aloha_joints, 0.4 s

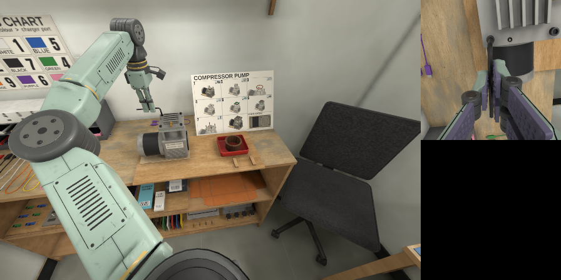R joints -43 108 78 62 79 108 77, 825 109 224, 0 0 -100, -99 17 0, 4. Torso joints 617. Base. Head -11 42. Camera 237 -17 552, 72 -14 -67, -20 -98 0
[-0.751, 1.879, 1.367, 1.085, 1.385, 1.892, 1.348, 0.03, 0.617, 0.000, 0.000, 0.000, -0.198, 0.739]

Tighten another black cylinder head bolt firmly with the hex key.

[-0.745, 1.874, 1.365, 1.074, 1.393, 1.887, 1.440, 0.00, 0.616, 0.000, 0.000, 0.000, -0.197, 0.739]
